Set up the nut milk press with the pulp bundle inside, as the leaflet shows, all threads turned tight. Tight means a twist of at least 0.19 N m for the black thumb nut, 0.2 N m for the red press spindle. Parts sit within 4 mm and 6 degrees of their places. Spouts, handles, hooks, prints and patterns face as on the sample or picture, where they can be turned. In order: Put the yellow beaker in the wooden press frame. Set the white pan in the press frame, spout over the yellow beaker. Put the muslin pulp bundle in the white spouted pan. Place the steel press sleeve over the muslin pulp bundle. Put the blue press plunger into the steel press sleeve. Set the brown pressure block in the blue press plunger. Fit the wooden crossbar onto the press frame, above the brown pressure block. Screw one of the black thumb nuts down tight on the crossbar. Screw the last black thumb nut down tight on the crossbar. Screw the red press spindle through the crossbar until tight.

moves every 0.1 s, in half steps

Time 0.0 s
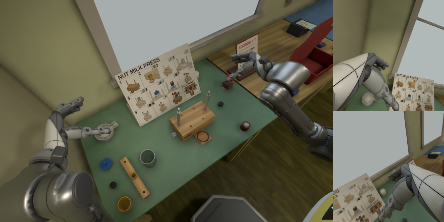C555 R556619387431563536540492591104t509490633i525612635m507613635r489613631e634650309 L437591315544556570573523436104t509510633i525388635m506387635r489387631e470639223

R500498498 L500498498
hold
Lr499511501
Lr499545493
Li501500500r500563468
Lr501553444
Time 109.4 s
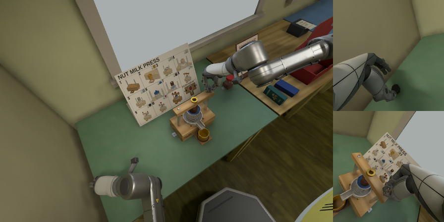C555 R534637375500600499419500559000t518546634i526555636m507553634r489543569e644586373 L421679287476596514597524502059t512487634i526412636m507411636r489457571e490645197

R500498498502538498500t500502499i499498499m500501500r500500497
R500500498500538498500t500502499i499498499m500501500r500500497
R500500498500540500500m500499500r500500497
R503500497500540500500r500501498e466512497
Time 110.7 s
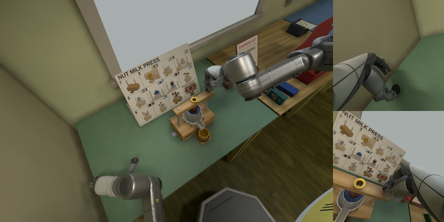C555 R534637375500600500467500595000t518546634i526555635m506552634r489544565e630595371 L421679287476596514597524502059t512487634i526412636m507411636r489457571e490645197

Rt497489500i501513501m500515501r500499504
Rt496475501i501519500m501527501r500499505
Rt496474501i500521500
Ri499516499m500514500r500500502
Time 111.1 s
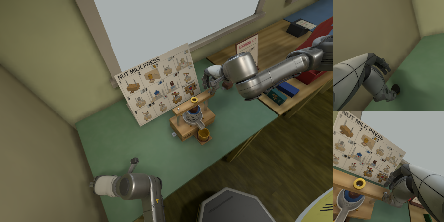C555 R534637375500600500467500595032t515527634i527573636m507576635r489543570e629595371 L421679287476596514597524502059t512487634i526412636m507411636r489457571e490645197

Rt499494500i499508500m500505500
hold
hold
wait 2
R502498500
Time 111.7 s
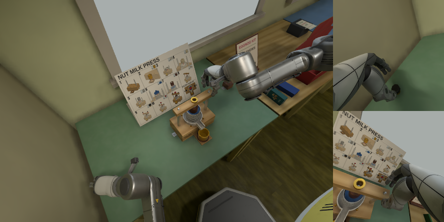C555 R534637375500600500467500595044t514520634i526581636m507581635r489543571e629595371 L421679287476596514597524502059t512487634i526412636m507411636r489457571e490645197

R501498504
R498498508
R498498510
R498498510
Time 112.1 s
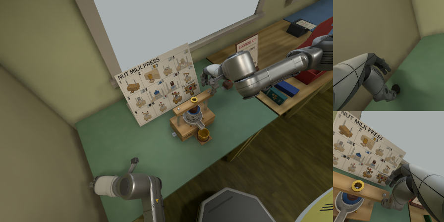C555 R533637377500600500467500595044t514520634i526581636m507581635r489543571e629594371 L421679287476596514597524502059t512487634i526412636m507411636r489457571e490645197

R498498510
R498498508
R495498503500492500500
R494498499500484500500
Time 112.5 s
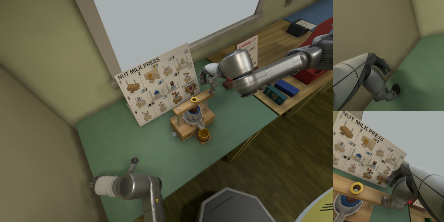C555 R532637378500600500464500593044t514520634i526581636m507581635r489543571e629594371 L421679287476596514597524502059t512487634i526412636m507411636r489457571e490645197

R493498496500482500500
R493498494500480500500
R491498494500480500500
R491498496500480502500
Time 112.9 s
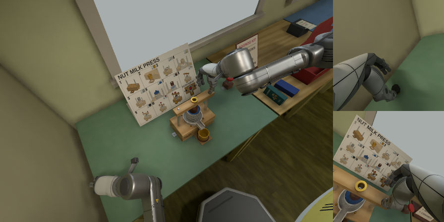C555 R529637377501600500451500587044t514520634i526581636m507581635r489543571e630593372 L421679287476596514597524502059t512487634i526412636m507411636r489457571e490645197

R491498496500480502500
R493498496500478500500e507486506
R492498498500476500500e507484506
R492498498500476502500e507488504
